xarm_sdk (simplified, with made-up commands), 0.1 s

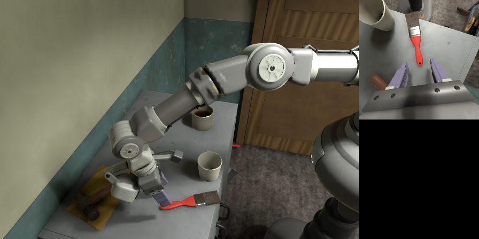R 518 356 981, -25 -19 -95, -61 79 1, 56. Camera 267 721 1605, 36 -68 -64, -89 -45 -3
arm.set_servo_cartesian([518.1, 355.7, 980.5, 179.7, -18.1, -142.2])
arm.set_gripper_position(508)

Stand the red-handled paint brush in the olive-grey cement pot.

arm.set_servo_cartesian([516.3, 353.6, 970.0, 179.6, -18.0, -142.0])
